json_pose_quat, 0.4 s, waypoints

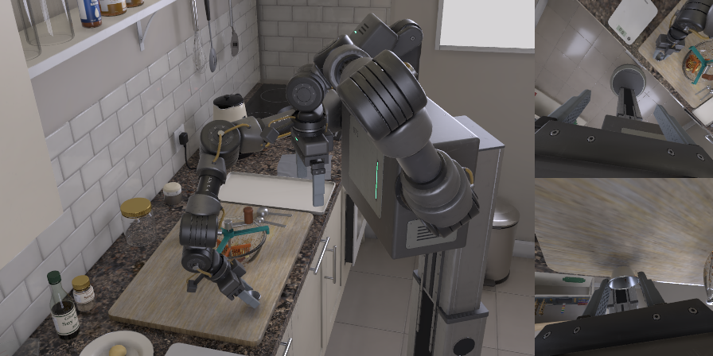R 416 -40 60, -58 -6 -81, 11 -99 0, 48. L 303 138 464, 0 0 -100, 0 -100 0, 110. Base. Camera 578 1158 1063, -16 -86 -48, -98 21 -5
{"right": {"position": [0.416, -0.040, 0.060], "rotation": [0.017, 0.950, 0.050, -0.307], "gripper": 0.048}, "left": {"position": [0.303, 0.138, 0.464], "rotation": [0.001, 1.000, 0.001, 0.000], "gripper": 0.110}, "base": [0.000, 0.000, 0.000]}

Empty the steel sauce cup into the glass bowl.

{"right": {"position": [0.415, -0.040, 0.042], "rotation": [0.015, 0.951, 0.045, -0.307], "gripper": 0.074}, "left": {"position": [0.302, 0.138, 0.464]}}
